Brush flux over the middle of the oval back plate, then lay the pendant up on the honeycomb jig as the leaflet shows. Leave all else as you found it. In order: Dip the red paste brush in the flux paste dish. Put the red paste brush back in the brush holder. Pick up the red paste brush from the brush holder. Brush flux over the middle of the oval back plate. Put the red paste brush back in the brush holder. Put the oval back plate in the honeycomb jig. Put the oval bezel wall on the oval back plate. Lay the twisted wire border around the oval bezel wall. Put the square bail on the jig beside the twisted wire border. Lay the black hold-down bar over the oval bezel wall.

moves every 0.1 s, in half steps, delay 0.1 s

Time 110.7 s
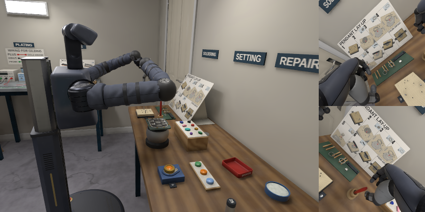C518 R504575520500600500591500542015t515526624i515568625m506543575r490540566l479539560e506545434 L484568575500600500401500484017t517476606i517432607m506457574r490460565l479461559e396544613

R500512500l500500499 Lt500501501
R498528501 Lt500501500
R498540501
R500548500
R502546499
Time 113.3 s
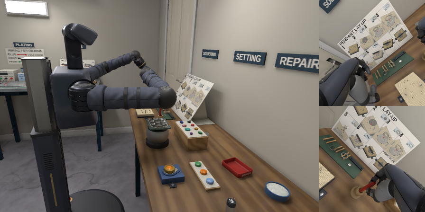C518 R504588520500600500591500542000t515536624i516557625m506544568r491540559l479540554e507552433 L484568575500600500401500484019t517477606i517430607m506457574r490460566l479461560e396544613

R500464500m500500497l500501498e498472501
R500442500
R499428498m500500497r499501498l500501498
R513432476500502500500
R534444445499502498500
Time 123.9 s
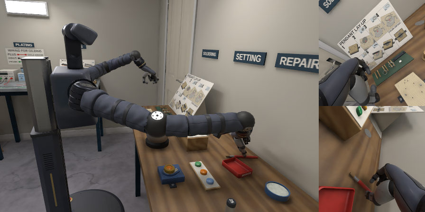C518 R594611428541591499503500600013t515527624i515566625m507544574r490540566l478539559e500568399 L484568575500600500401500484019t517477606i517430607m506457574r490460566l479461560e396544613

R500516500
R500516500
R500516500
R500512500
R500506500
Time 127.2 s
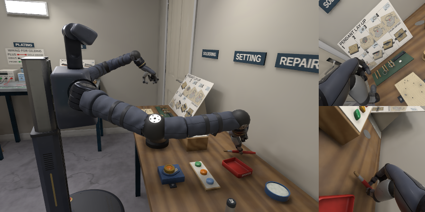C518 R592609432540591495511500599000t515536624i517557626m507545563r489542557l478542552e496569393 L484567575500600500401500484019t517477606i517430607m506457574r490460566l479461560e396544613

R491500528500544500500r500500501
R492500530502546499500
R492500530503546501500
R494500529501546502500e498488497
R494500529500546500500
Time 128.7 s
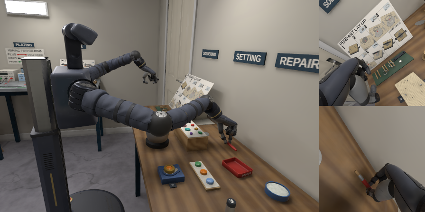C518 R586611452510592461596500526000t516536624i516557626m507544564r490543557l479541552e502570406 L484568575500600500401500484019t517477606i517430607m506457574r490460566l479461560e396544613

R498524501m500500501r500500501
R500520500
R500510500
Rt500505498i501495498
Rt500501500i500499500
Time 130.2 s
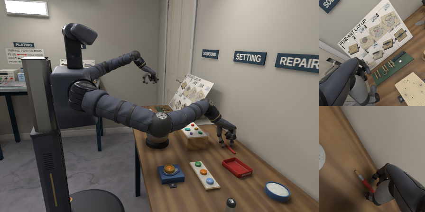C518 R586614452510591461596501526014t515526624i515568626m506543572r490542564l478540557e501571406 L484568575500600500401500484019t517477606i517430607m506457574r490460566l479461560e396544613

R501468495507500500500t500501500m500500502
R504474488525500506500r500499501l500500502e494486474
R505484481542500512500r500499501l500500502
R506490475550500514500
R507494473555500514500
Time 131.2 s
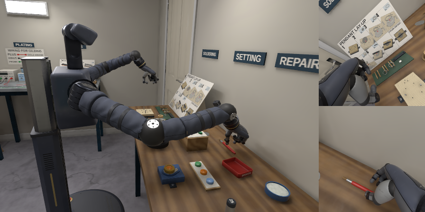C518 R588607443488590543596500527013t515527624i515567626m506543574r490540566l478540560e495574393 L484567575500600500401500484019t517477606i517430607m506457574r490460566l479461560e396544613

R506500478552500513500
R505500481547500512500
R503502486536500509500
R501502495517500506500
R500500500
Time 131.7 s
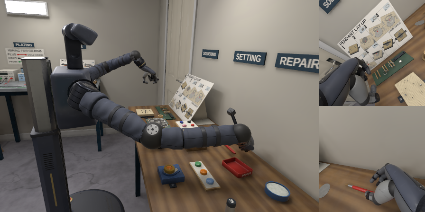C518 R589607440481571568596500527013t515527624i515567626m506543574r490540566l478540560e496577396 L484568574500600500401500484019t517477606i517430607m506457574r490460566l479461560e396544613

hold
hold
R495514508500506500500
R492530514500510500500
R492530510500508500500
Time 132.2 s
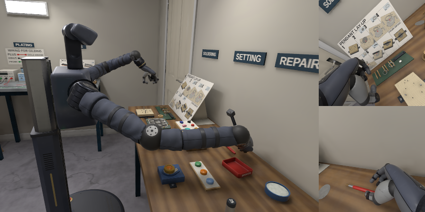C518 R588610442484571569597500523013t515527624i515567626m506543574r490540566l478540560e494580394 L484568575500600500401500484019t517477606i517430607m506457574r490460566l479461560e396544613

R496524505
R499522503
R501520502
R500510500
hold
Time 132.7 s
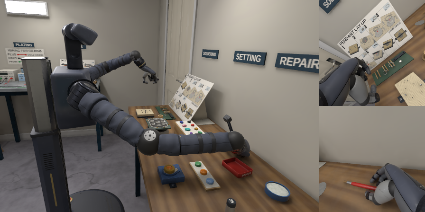C518 R588615442485571569598500521013t516527624i515567626m506543574r490540566l478540560e493583394 L484567575500600500401500484019t517477606i517430607m506457574r490460566l479461560e396544613

hold
R500504500t499504500i500495500
Rt499505500i500494500
Rt499505500i500494500
Rt499505500i500493500
Rt499505500i501493500
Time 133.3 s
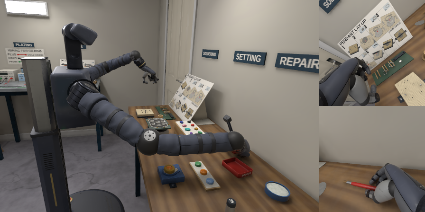C518 R588615442485571569598500521005t516532625i515562626m506543574r490540566l478540560e493583394 L484567575500600500401500484019t517477606i517430607m506457574r490460566l479461560e396544613

Rt499505500i501492500
Rt499506499i501492499
Rt499505498i501494497r500500499
Rt500510496i502489495m500500498r500500497l501500498
Rt500516494i502485493m500500497
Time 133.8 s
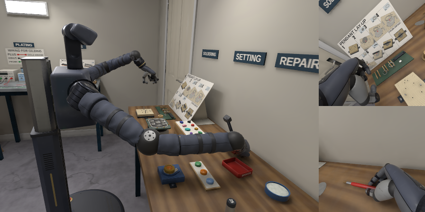C518 R588615442485571569598500521000t516534625i516556626m506543574r490541565l479540559e493583394 L484567575500600500401500484019t517477606i517430607m506457574r490460566l479461560e396544613

Ri502486495m500500497r500500497l501500497
R500502500m500500497r500500497
R500500500t500515495m500500497r500500497l500500498
R500498500m500500497r500500497l500500498
R500494500t500513496i502488496m500500497r500500497l500500498
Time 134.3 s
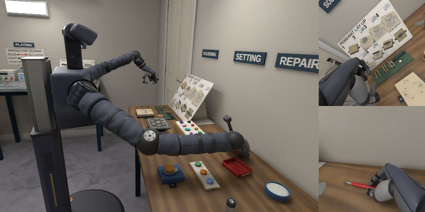C518 R588615442485571569598500521000t516535624i516556626m507544568r490540560l479540555e493583394 L484568575500600500401500484019t517477606i517430607m506457574r490460566l479461560e396544613

R500488500t500508497i501492497m500500497l500501498
R500480500t501507498i501493498m500500497r500501498l500501498e499486491
R500474500m500501498
R500468500r500502499l500501499
R500468500
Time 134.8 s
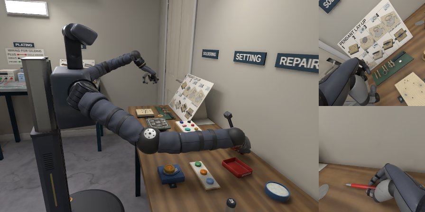C518 R588608442485571569598500521001t515535624i516556626m507545565r490542558l478541552e493580392 L484567575500600500401500484019t517477606i517430607m506457574r490460566l479461560e396544613

R500472500
R498484501
hold
hold
hold
R488484512495498496500
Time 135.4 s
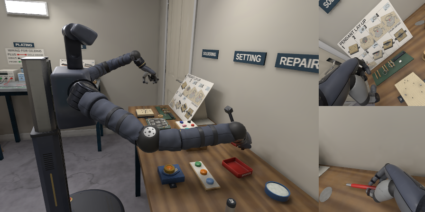C518 R588606442485571569598500521001t515535624i516556626m507545565r490542557l478541552e493578392 L484567575500600500401500484019t517477606i517430607m506457574r490460566l479461560e396544613

R473466525489496493500
R459450536484494489500
R450440546481490488500t501509498i501492497
R446436551478490487500t502510497i502490496m500500499r499500499
R447434552477490486500t502512496i502489496l500500499
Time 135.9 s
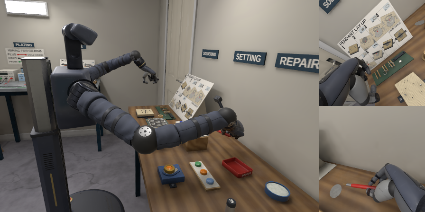C518 R578594451488581558596495528000t515535624i516556626m507545565r490542557l478541552e490573383 L484567574500600500401500484019t517477606i517430607m506457574r490460566l479461560e396544613

R446434553479490485500t502513496i502488496m500500498r500501499
R446436553480490486500t502514495i502487495r500501499
R442440555478490487500t502514495i502485494
R442444558477488486500
R438454560475488485500t500510497i502490496e519472521
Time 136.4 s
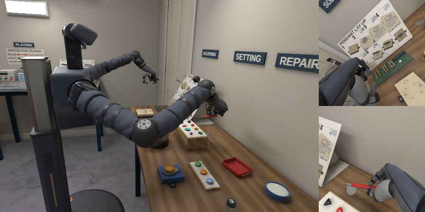C518 R563577465496592539592488538000t517540623i517551624m507545563r490543556l478541551e492567385 L484567574500600500401500484019t517477606i517430607m506457574r490460566l479461560e396544613

R433462563474488483500
R433472563473486481500t498498502i499502502m500499511r500497510l501498508
R459486541481492488500t499501501i500500501
R488496514t499502501
Rt500502499i501498499
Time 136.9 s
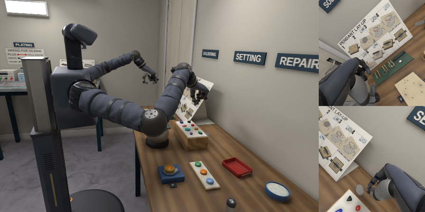C518 R549570479507598518586485549000t515540625i517552626m507543573r490540566l479539559e497563391 L484568575500600500401500484019t517477606i517430607m506457574r490460566l479461560e396544613

R501502497t500507497i501492497m500500499r500500499l500500499
Rt500504498i500494498m500500497r500500497l500500497
Rt500504499i500495499m500500497
R503502498t500503499i500496499r500500498
R513512487501500502500t500499500i500502500m499500500r500500501l501500501
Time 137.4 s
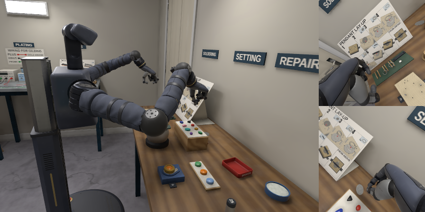C518 R549570478506598519586485549000t515540624i517551626m507544571r490540563l478539556e496563391 L484568575500600500401500484019t517477606i517430607m506457574r490460566l479461560e396544613

R527524475503500505500t500491500i499511500m500500503r500500502
R540534462505500509500t500488500i498515500m500500504l500500502
R548542455505500509500m500500502r500500502l500500502
R552544455506500510500m500500501
R554546454504500511500
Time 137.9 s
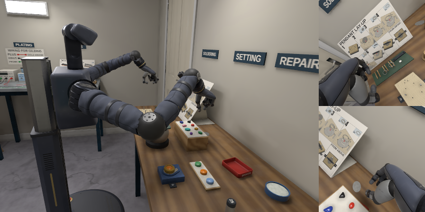C518 R560580469499597523587490549012t515528624i515566625m506544574r490540566l479539559e494566387 L484567574500600500401500484019t517477606i517430607m506457574r490460566l479461560e396544613

R555546451504502511500i500501500
R555546451505502509500
R553546452505500509500
R551546453506500510500
R550546454505500509500
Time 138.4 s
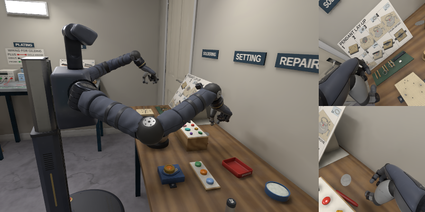C518 R575593455488595528588497548013t515527624i515566625m506544574r490540566l479539559e494570389 L484567574500600500401500484019t517477606i517430607m506457574r490460566l479461560e396544613

R547540458504502507500
R535530470503502505500
R521518481502500503500
R510508489
hold
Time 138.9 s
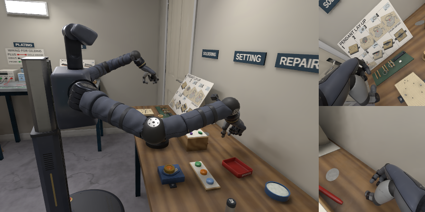C518 R583600448484594531588500548013t515527624i515566625m506544574r490540566l479539559e497571395 L484568575500600500401500484019t517477606i517430607m506457574r490460566l479461560e396544613

hold
R489502509501488502500t500498500i500502500
R479506519503472505500t500496500i500504500
R472510528505460509500
R466512532506454510500
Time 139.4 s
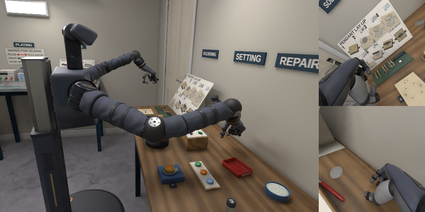C518 R579601451475592529577501563018t515524624i515569625m506544574r490540566l479539559e499571399 L484567574500600500401500484019t517477606i517430607m506457574r490460566l479461560e396544613

R462512534508450509500
R462512534507450508500
R463512536505450509500
R462514534505452509500
R466518529507462508500
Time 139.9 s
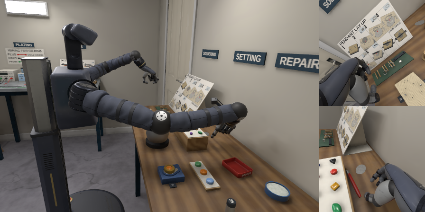C518 R568605461456588518540501592019t515523624i515570625m506544574r490540566l479539559e505568416 L484567575500600500401500484019t517477606i517430607m506457574r490460566l479461560e396544613

R472522519503476505500
R478526511501488502500
R483528503
R490524499
R497518499
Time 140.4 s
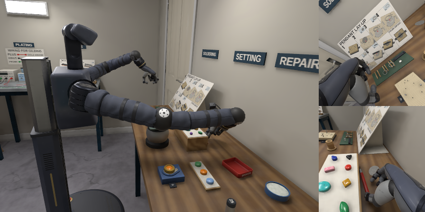C518 R562612463452587514529500596019t515523624i515570625m506544574r490540566l479539559e504573418 L484567574500600500401500484019t517477606i517430607m506457574r490460566l479461560e396544613

R498514501
R498514501
hold
R502502499
R505500501499504503500
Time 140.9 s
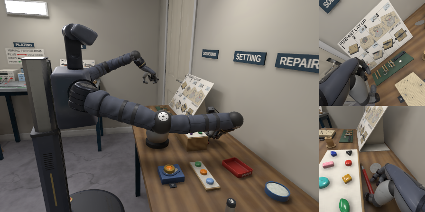C518 R562614463452587515529500596019t515523624i515570625m506544574r490540566l479539559e504574418 L484568575500600500401500484019t517477606i517430607m506457574r490460566l479461560e396544613

R508500502501510506500
R511500503501514506500
R513502502501518506500
R515502502504520507500
R515502502505520509500
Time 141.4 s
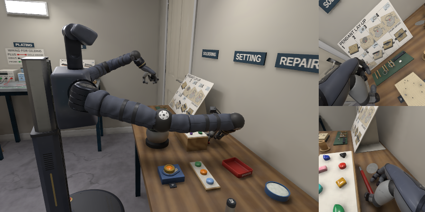C518 R565615464450584522541501591019t515523624i515570625m506544574r490540566l479539559e504573420 L484568575500600500401500484019t517477606i517430607m506457574r490460566l479461560e396544613

R516500504505522509500
R515500505504522507500
R514500503504520507500
R514500503506520506500
R512502504506520506500e497510479
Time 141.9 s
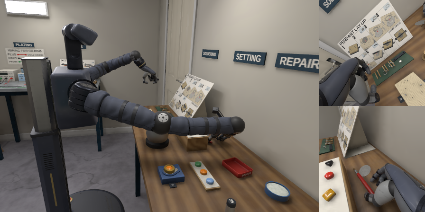C518 R569614466449579536558500582019t515523624i515570625m506544574r490540566l479539559e503575418 L484567574500600500401500484019t517477606i517430607m506457574r490460566l479461560e396544613

R511502503506518506500
R508500502505514504500
R505500501503512505500
R501498497
R494496494
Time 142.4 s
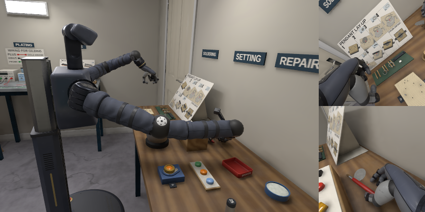C518 R571615467451574546569501572019t515523624i515570625m506544574r490540566l479539559e502578413 L484568575500600500401500484019t517477606i517430607m506457574r490460566l479461560e396544613

R492496495
hold
hold
hold
R494500510501510497500t500502500i500498500
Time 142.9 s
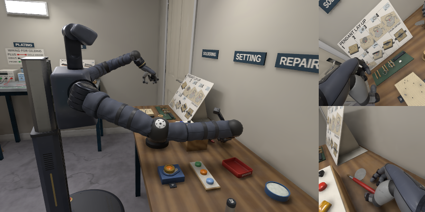C518 R570614466451574546569501572019t515523624i515570625m506544574r490540566l479539559e501578411 L484568575500600500401500484019t517477606i517430607m506457574r490460566l479461560e396544613

R485498518501520495500t500507499i500494499m500500499r500500499l500500499
R477498521501524495500t500501500i500499500m499500500r500501500l500500501
R480498521502522496500t500506499i500494499m500500499r500500499l500500499
R488506514502514499500t500500501i500500501m500500501r500500501l500500501
R495512508t500503500i500497500m501500500r500500499l501500500
